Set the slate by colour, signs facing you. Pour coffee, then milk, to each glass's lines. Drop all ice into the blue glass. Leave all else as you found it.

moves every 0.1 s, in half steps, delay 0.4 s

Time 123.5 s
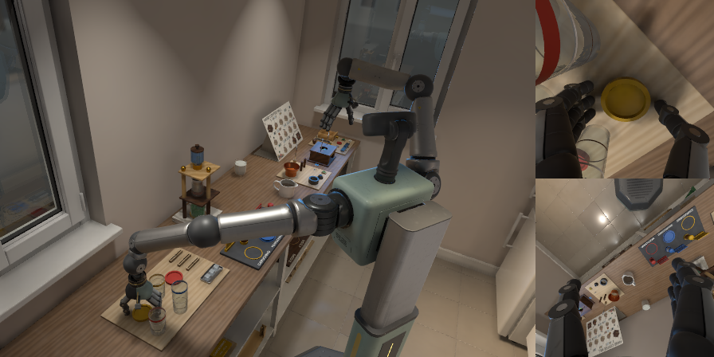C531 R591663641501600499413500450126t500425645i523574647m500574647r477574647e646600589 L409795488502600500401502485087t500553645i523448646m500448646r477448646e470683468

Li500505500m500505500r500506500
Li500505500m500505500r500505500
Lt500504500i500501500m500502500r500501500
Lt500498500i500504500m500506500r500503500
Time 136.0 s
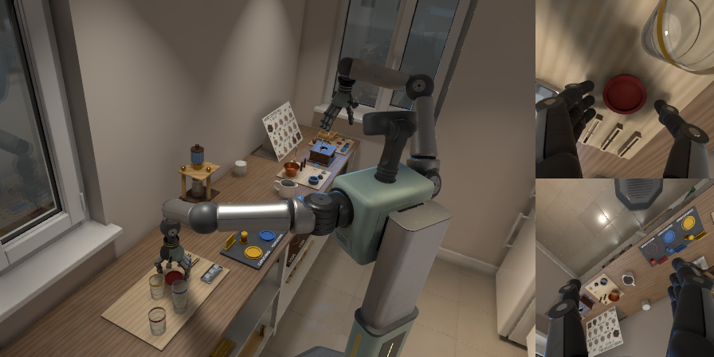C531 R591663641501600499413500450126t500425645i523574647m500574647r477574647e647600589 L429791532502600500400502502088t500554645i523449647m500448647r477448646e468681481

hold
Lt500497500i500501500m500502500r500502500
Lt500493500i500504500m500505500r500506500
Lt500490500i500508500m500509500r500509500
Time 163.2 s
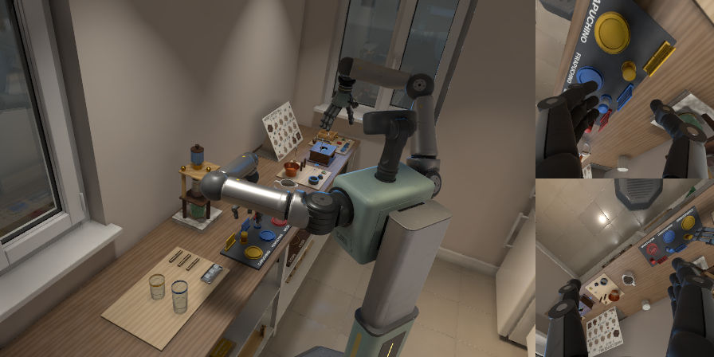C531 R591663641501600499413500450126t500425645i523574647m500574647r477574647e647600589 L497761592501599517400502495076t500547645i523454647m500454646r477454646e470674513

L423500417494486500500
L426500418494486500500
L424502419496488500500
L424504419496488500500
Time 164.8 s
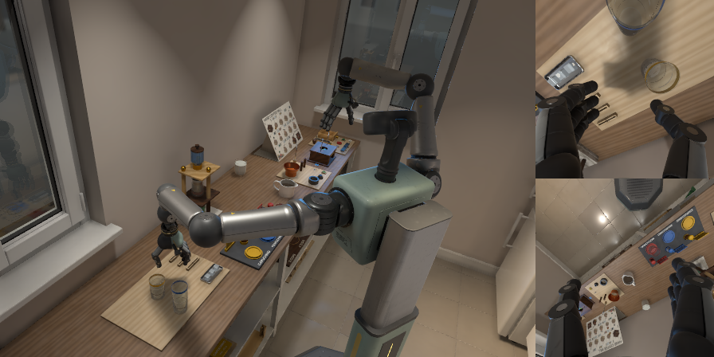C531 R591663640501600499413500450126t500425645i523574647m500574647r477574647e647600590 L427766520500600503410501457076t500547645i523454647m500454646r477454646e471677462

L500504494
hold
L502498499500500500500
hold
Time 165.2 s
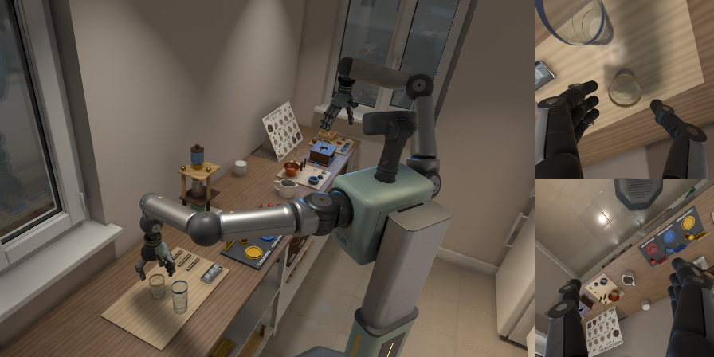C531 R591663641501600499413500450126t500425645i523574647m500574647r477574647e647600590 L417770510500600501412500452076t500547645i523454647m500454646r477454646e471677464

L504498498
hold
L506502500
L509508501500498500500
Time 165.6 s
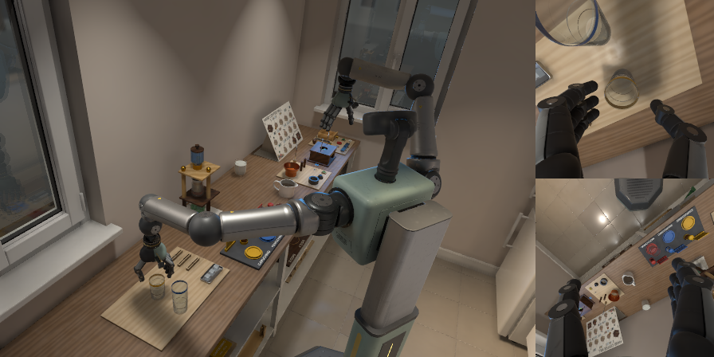C531 R591663641501600499413500450126t500425645i523574647m500574647r477574647e647600590 L416771509500600500412500452076t500547645i523454647m500454646r477454646e471677464

L509518501
L509524501
L506528500
L504526498
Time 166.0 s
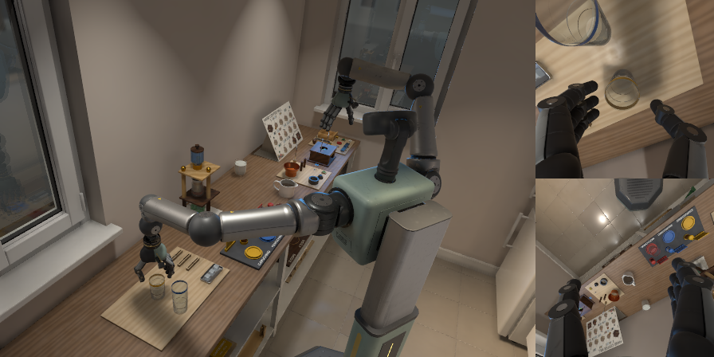C531 R591663641501600499413500450126t500425645i523574647m500574647r477574647e647600590 L417772509500600500412500452076t500547645i523454647m500454646r477454646e471677464

L502520499500500500500
L502512499
hold
L504498498500500500500
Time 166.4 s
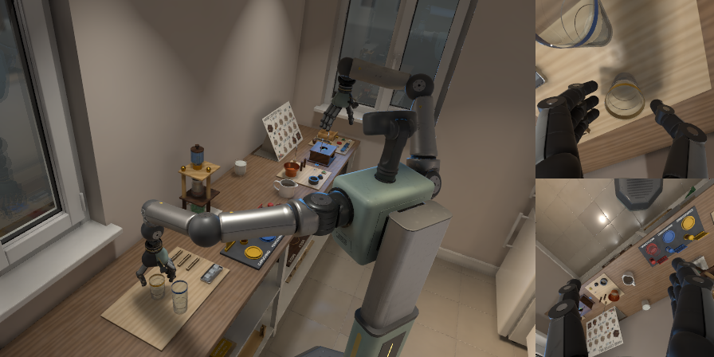C531 R591663641501600499413500450126t500425645i523574647m500574647r477574647e647600590 L418778509500600500413500451076t500547645i523454647m500454646r477454646e471679465

Lt500498500i500502500m500503500r500503500
Lt500494500i500505500m500506500r500506500
Lt500491500i500509500m500509500r500510500
Lt500489500i500511500m500511500r500511500
Lt500488500i500512500m500512500r500512500
Lt500488500i500512500m500512500r500512500
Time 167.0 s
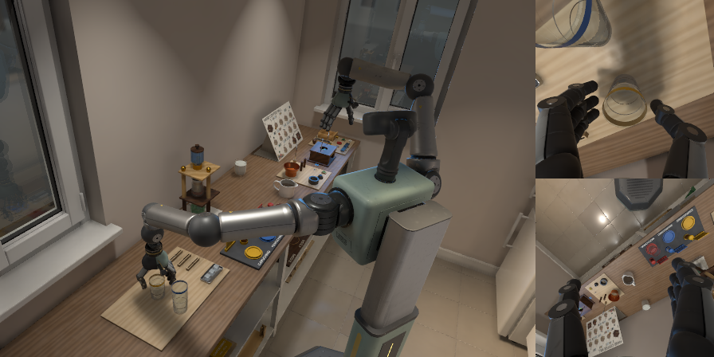C531 R591663641501600499413500450126t500425645i523574647m500574647r477574647e647600590 L418780509500600500413500451074t500547645i523454647m500455646r477455646e470679466

Lt500499500i500500499m500500501r500499500
Lt500495499i500499499m500503499r500499500
Lt500489497i500501499m500507498r500500499
Lt500486496i500505499m500509498r500504499
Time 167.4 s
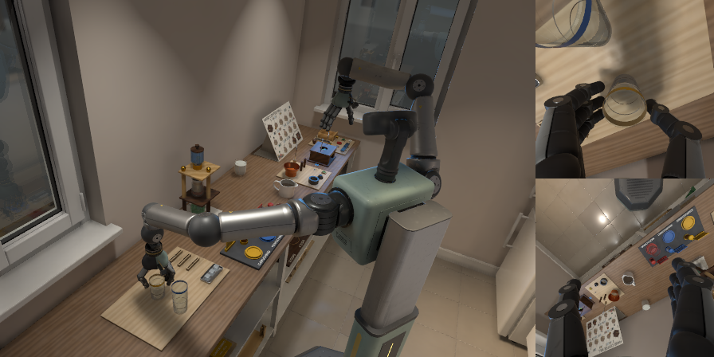C531 R591663641501600499413500450126t500425645i523574647m500574647r477574647e647600590 L418780509500600500413500451053t500536645i523467647m500466647r477468646e470679466

Lt500487497
L504490500t500487498i500506500m500515498r500506500
L504482500t500487498m500517498r500507500
L502470499r500506499
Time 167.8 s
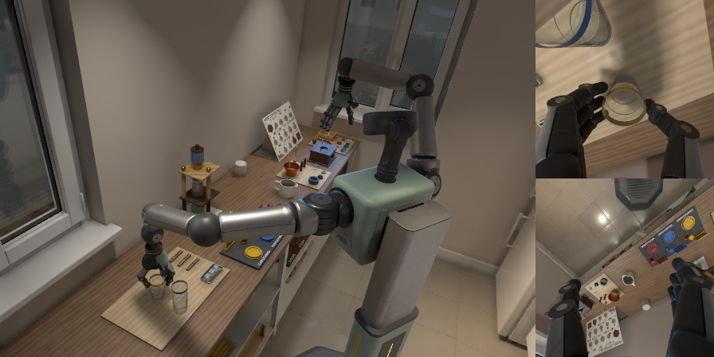C531 R591663641501600499413500450126t500425645i523574647m500574647r477574647e647600590 L418780509500600500413500451053t500535645i523468646m500465647r477469646e470679466

L502464499t500486497i500504499
L503468501
L504478498
hold
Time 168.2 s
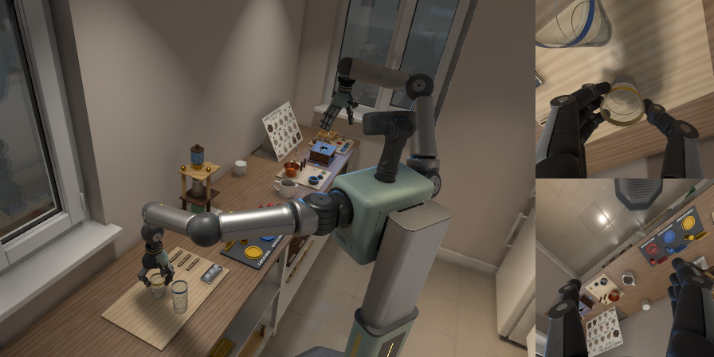C531 R591663641501600499413500450126t500425645i523574647m500574647r477574647e647600590 L418778509500600500413500451051t500533645i523472646m500464647r477473646e471679465

L502494499
hold
hold
hold
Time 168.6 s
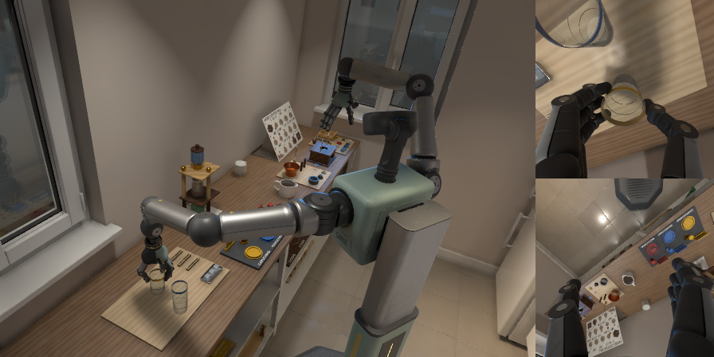C531 R591663641501600499413500450126t500425645i523574647m500574647r477574647e647600590 L418772509500600500413500451051t500533645i523473646m500465647r477473646e471678464

hold
L504496500
L507496501
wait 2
L504496500
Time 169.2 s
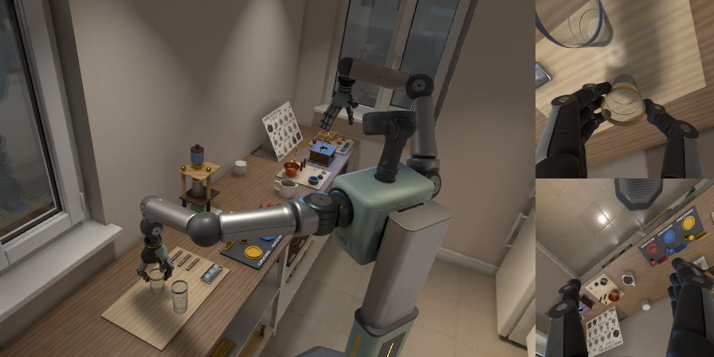C531 R591663641501600499413500450126t500425645i523574647m500574647r477574647e647600590 L418772509500600500413500451051t500533645i523473646m500465647r477473646e471678464

L514492507
L526488517
L550482533
L571476547
L585472560499500498500
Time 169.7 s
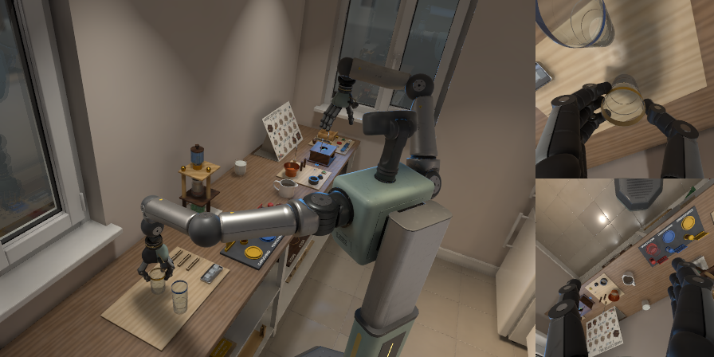C531 R591663641501600499413500450126t500425645i523574647m500574647r477574647e647600590 L419772510500600500413500451051t500533645i523473646m500465647r477473646e471678463

L597474568
L600476571
L602480571e492492527
L599484568e489490537
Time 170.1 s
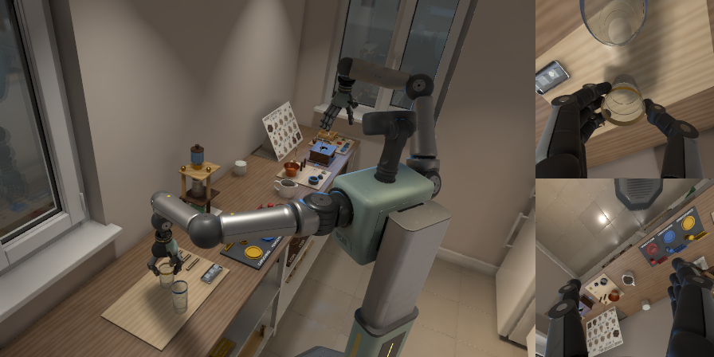C531 R591663641501600499413500450126t500425645i523574647m500574647r477574647e647600590 L430769518500600500413500451051t500533645i523473646m500465647r477473646e472677462

L597486568e488494550
L600490571501500497500e487490557
L600494571e489480569
L600498571e491464584
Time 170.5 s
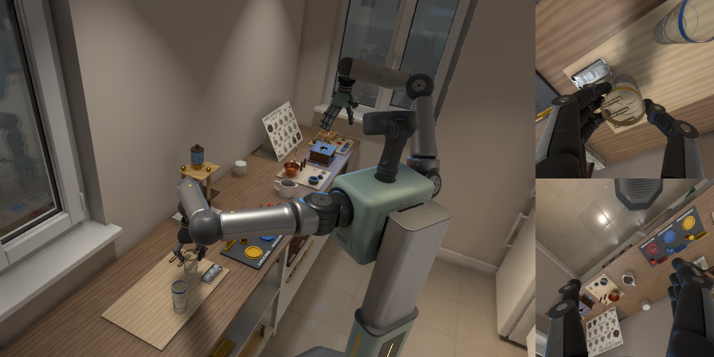C531 R591663641501600499413500450126t500425645i523574647m500574647r477574647e647600590 L449765532500600500413500451051t500533645i523473646m500465647r477473646e470676465

Re494500500 L600502570e495468593
L600506570e501482597
L598510566e506496599
L596514567e513502605
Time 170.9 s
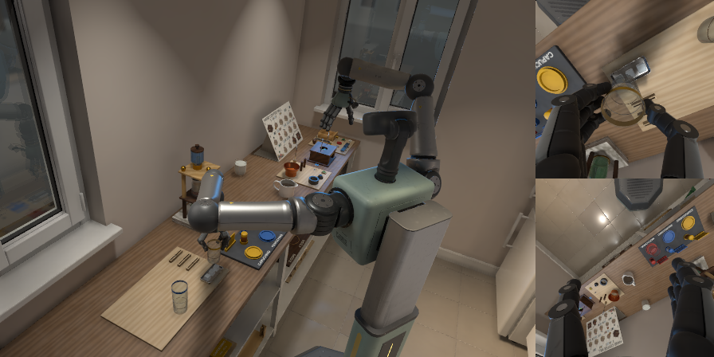C531 R591663641501600499413500450126t500425645i523574647m500574647r477574647e647600590 L472763549501600500413501451051t500533645i523473646m500465647r477473646e468671481

L593518564e519504605
L578524553
L557524539
L532522521
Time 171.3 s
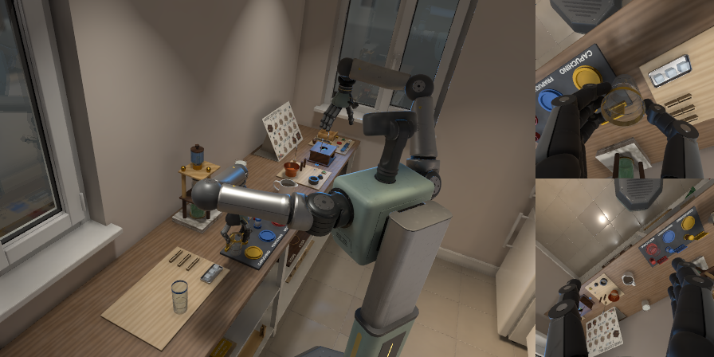C531 R591663641501600499413500450126t500425645i523574647m500574647r477574647e647600589 L493765564501600500413501451051t500533645i523473646m500465647r477473646e468669503

L515514509
hold
hold
hold
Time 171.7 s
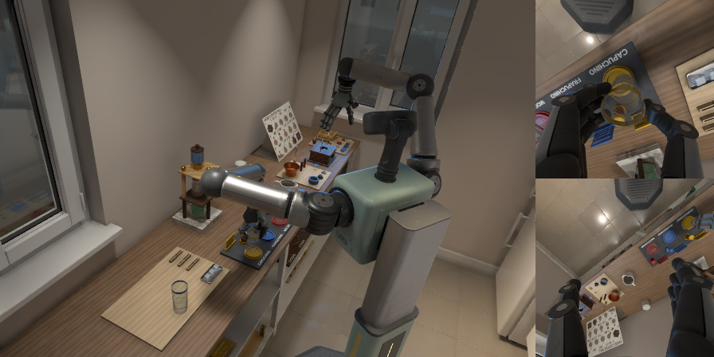C531 R591663641501600499413500450126t500425645i523574647m500574647r477574647e647600589 L508771575502600500413501451051t500533645i523473646m500465647r477473646e472672517

L502498499
hold
hold
L501498497
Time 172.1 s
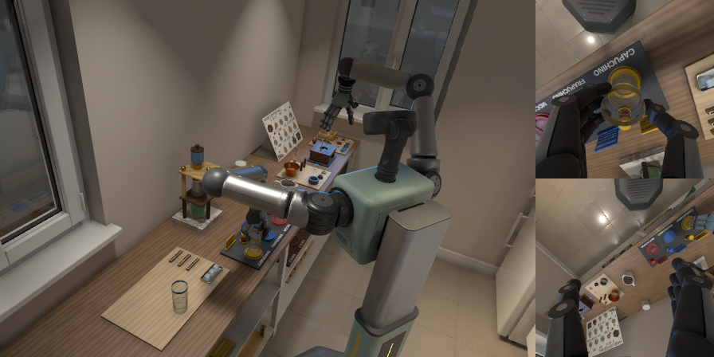C531 R591663641501600499413500450126t500425645i523574647m500574647r477574647e647600589 L509773575502600500413502451051t500533645i523473646m500465647r477473646e472672518

hold
L501498497
hold
hold
L502498499
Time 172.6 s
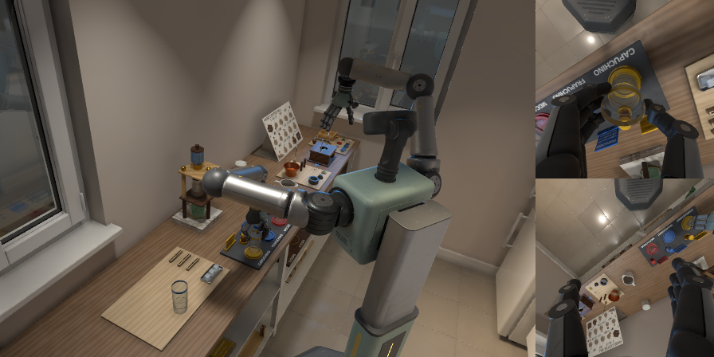C531 R591663641501600499413500450126t500425645i523574647m500574647r477574647e647600589 L509773576502600500413502451051t500533645i523473646m500465647r477473646e472672518

L502502499
L502506499
L500508500499500498500
L500508500
L502508499
L502508499
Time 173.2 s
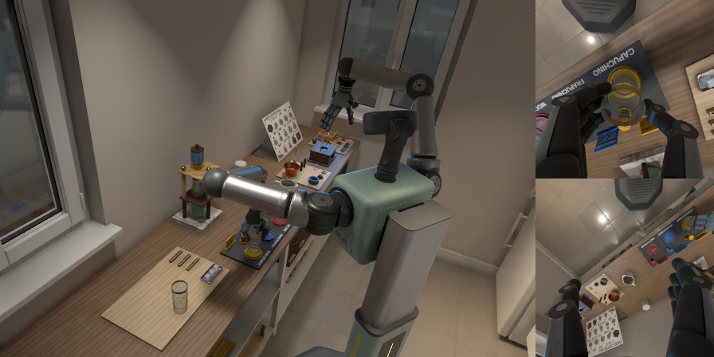C531 R591663641501600499413500450126t500425645i523574647m500574647r477574647e647600589 L509774575502600500413502451051t500533645i523473646m500465647r477473646e472673518

L502508499
L504508498
hold
L502498499
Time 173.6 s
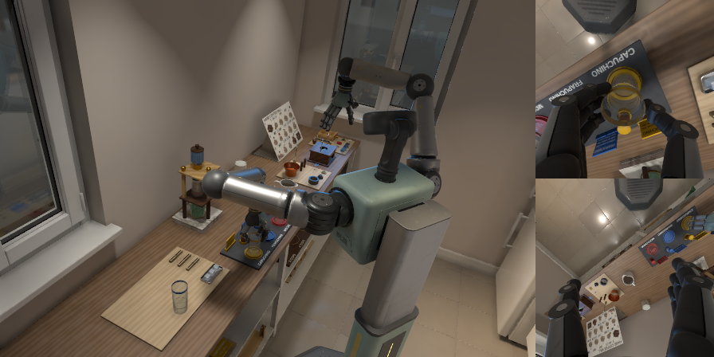C531 R591663641501600499413500450126t500425645i523574647m500574647r477574647e647600589 L508776576503600500413502451051t500533645i523473646m500465647r477473646e472674518

hold
hold
hold
L501498497
hold
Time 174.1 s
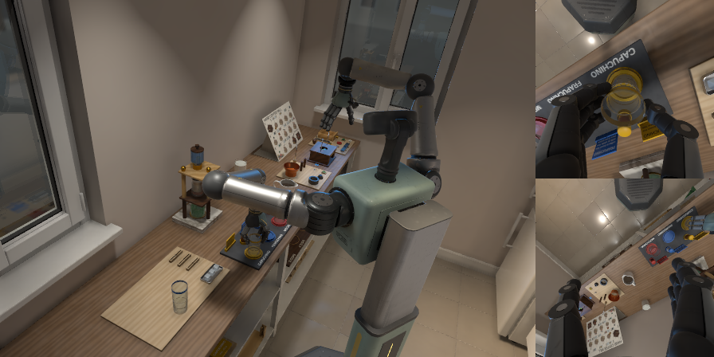C531 R591663641501600499413500450126t500425645i523574647m500574647r477574647e647600589 L509777576503600500413503451051t500533645i523473646m500465647r477473646e472675519

Lt500487498m500514497r500504500
Lt500494499i500501500m500507499r500502500
Lt500501500i500499500m500500501r500500499
Lm500499500r500499500
Li500499500
Lt500501500i500499500m500499500r500499500
Lt500502500i500498500m500498500r500498500
Lt500506500i500493500m500495500r500492500
Lt500509500i500488500m500492499r500488500
Li500488500r500488500
Lm500497499
Lr500496501
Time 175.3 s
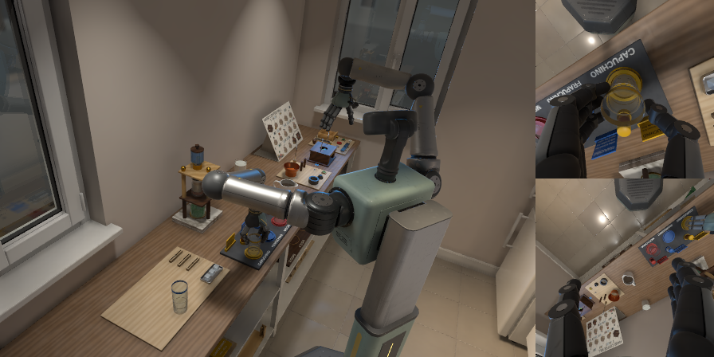C531 R591663641501600499413500450126t500425645i523574647m500574647r477574647e647600589 L508777576503600500413502451058t500537645i523469646m500461647r477469646e472675518

Lm500502500
L502492499
L502484499
L502470499
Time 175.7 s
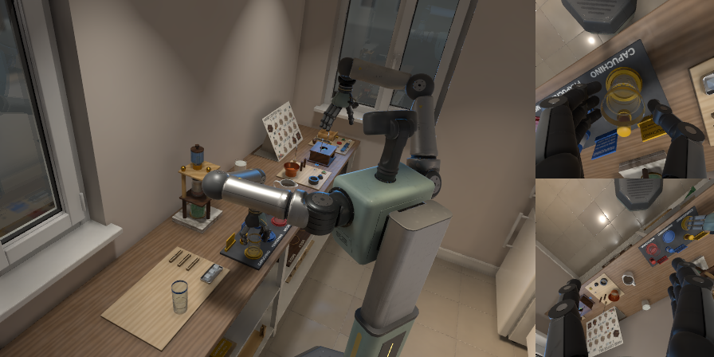C531 R591663641501600499413500450126t500425645i523574647m500574647r477574647e647600589 L508777576503600500413502451071t500544645i523458646m500455646r477458646e472675518

L499458498
L481450497501496502500
L462450496503492501500i500499501e497458476
L436456496503488501500t500503500i500496501m500497500r500497500e491458463
L411464493503482503500e489476453
